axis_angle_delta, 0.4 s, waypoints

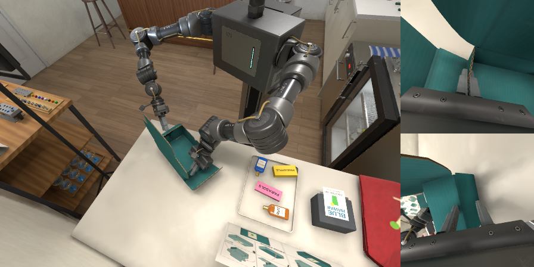R 541 -117 88, 29 63 -72, -4 -74 -67, 40. L 587 157 43, 62 -4 -78, -6 -100 0, 2. Base. Camera 754 509 852, -34 -49 -80, -75 65 -8

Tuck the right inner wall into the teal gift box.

right position: 0.4 3.7 -0.2; rotation: -0.99 0.08 0.11 3.0; gripper: 4.0
left position: -0.1 0.0 -1.6; rotation: -0.01 -1.00 0.04 0.6; gripper: 0.0
base: 0.0 0.0 0.0
